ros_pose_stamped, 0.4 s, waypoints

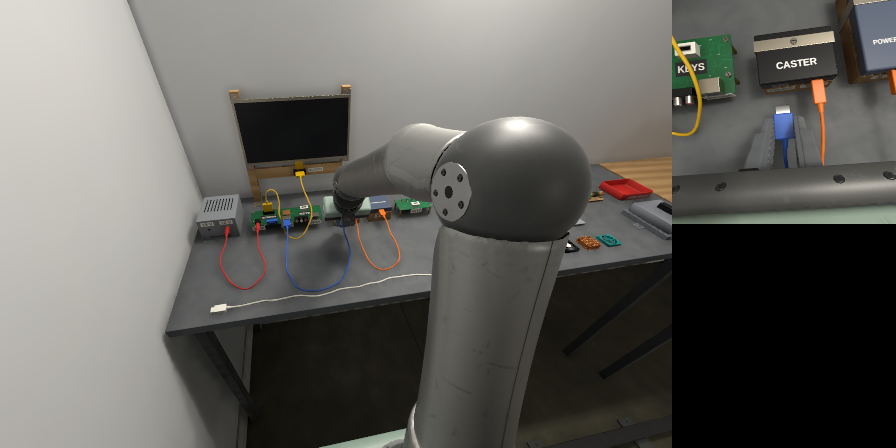R 589 15 57, 49 -3 -87, -4 -100 1, 19. Base. Head -10 40. Camera 16 136 540, 75 -13 -64, -17 -99 0
pose: {position: {x: 0.5893, y: 0.0152, z: 0.0570}, orientation: {x: 0.967, y: -0.018, z: 0.252, w: 0.009}}
gripper: {position: 0.0186}
base: {forward: 0.0000, left: 0.0000, turn_left: 0.000}
head: {pan: -0.173, tilt: 0.699}

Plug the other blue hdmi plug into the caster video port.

pose: {position: {x: 0.6007, y: 0.0151, z: 0.0508}, orientation: {x: 0.967, y: -0.001, z: 0.253, w: -0.001}}
gripper: {position: 0.0000}
base: {forward: 0.0000, left: -0.0001, turn_left: 0.000}
